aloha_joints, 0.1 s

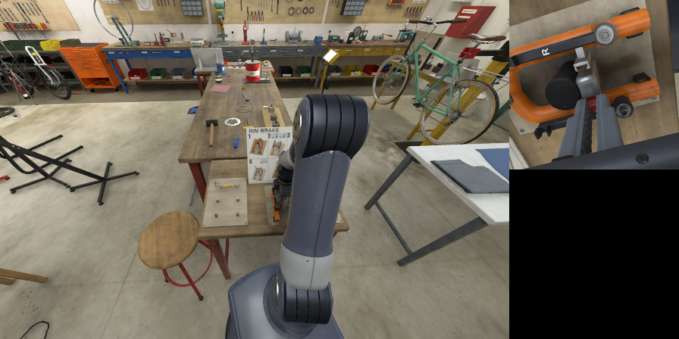R joints 21 31 106 1 44 -98, 408 -128 94, 1 2 -100, -97 24 0, 8. Torso joints 548. Camera 18 128 726, 67 -22 -71, -31 -95 0
[0.364, 0.536, 1.842, 0.026, 0.765, -1.708, 0.08, 0.548]

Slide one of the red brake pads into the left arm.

[0.358, 0.540, 1.843, 0.013, 0.759, -1.692, 0.19, 0.547]
